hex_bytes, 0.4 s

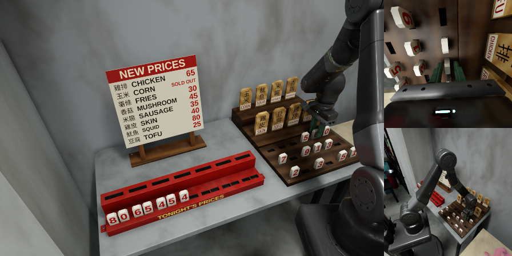R 474 666 806, 0 100 0, -33 0 94, 28. Base. Camera 685, -3 61 79, 100 5 0

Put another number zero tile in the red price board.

80A7F9833800800800BE7800800800
